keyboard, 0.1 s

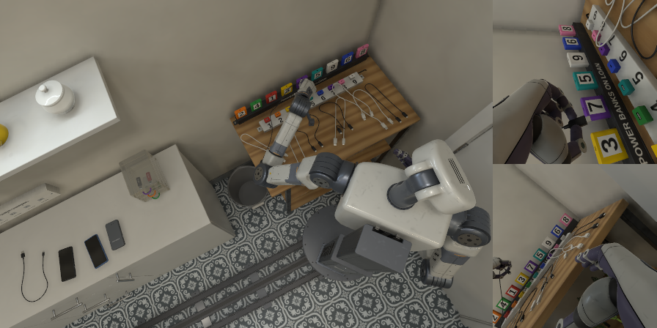R 482 1415 454, -92 -2 40, 40 -1 92, 96, tips 15 -12 123, 21 106 124, 4 106 125, -13 107 122, -28 104 102. L 79 1288 785, -40 71 58, -81 3 -59, 2, tips 18 -34 106, 18 -58 108, 6 -45 63, -10 -43 56, -22 -42 51. Base. Camera 2256, -13 94 32, 99 13 0

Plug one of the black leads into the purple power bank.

L> d3 f2 w22 i4 j3 x2
